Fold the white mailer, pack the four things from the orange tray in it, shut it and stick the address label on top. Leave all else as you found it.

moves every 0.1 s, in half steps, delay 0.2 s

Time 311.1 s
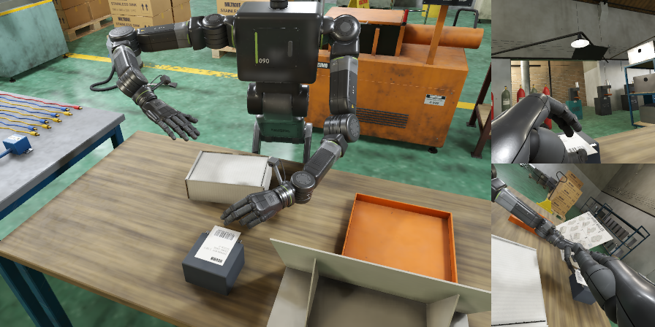C536 R445644481526594478571466438028t556604574i526639603m504654602r482645597l460622585e389599577 L485671421416550480526570567023t515472625i523434626m506434626r490460566l478461560e573655510

L494510479
Ri500503496 L491502478e475470476
Ri500499500 L492498480e479470476
Ri500503496 L497496486
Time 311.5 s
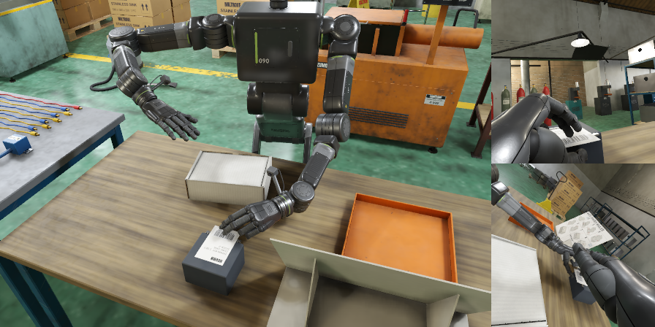C536 R445644481526594478570466438028t556604574i527641601m504654602r482645597l460622585e389599577 L483675417416550480526570567023t515472625i523434626m506434626r490460566l478461560e566651507

hold
hold
hold
Ri500499500
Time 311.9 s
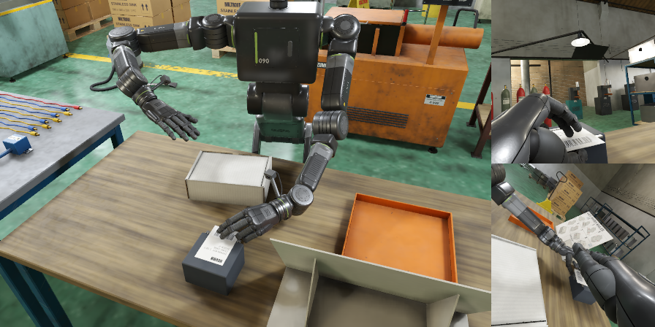C536 R445644481526594478571466438028t556604574i526641600m504654602r482645597l460622585e389599577 L482674415416550480526570567023t515472625i523434626m506434626r490460566l478461560e564649505

Ri500503496
L504498500
hold
hold
hold
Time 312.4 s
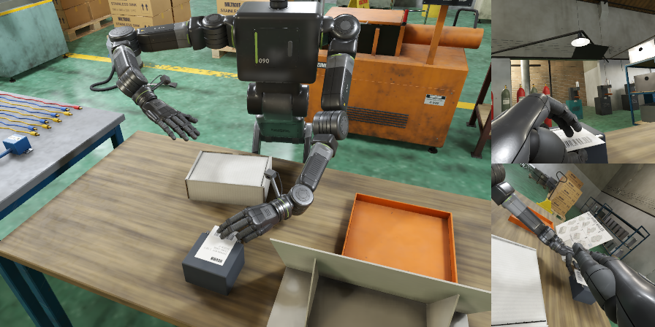C536 R445644481526594478570466438028t556604574i526641601m504654602r482645597l460622585e389599577 L482674415416551480526570567023t515472625i523434626m506434626r490460566l478461560e564649505

R495518509502488506500i500499500 L502494504t500494500i500506500m500506500
R488540518505474511500i501503496 L500490506
R485550521507470512500 L502490506t500494500i500507500m500506500
R483550522507470512500 L502490504t500495500i500507500m500506500
